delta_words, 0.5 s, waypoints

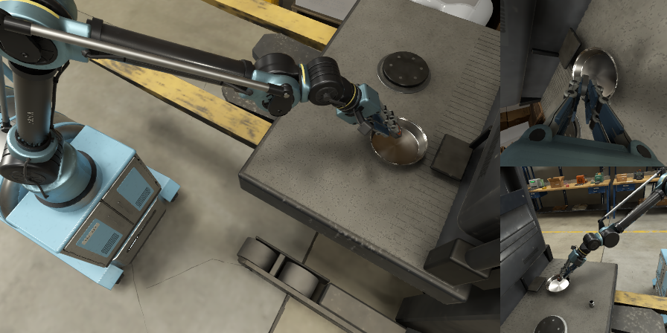R 311 753 463, 73 68 -2, -68 73 0, 14. Camera 860, -4 90 42, 100 5 0

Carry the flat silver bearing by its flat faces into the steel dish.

R right 25 down 1 near 8 tipaway 1 ccw 3 tipleft 2 close 14
